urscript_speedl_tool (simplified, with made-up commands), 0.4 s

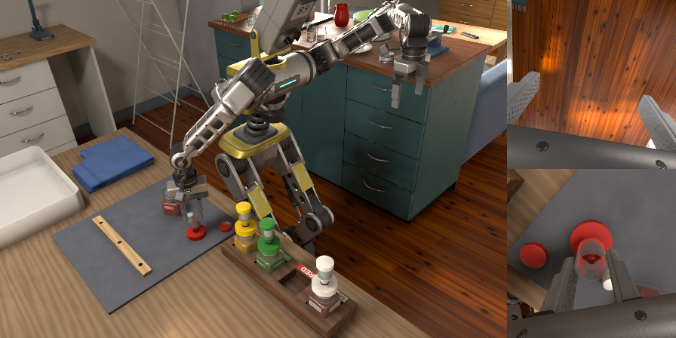R -243 808 978, -1 100 0, -98 -1 -19, 33. L 414 563 1167, 0 100 0, 76 0 65, 110. Base. Camera 894, -4 56 83, 100 8 0

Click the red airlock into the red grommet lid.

right: speedl(in_tool([0.000, 0.000, 0.009, 0.00, 0.00, 0.00]), a=5)
right: rq_move(199)
left: speedl(in_tool([0.000, 0.000, 0.000, 0.00, 0.00, 0.00]), a=5)
left: rq_move(0)
set_base([0.000, 0.000, 0.000])
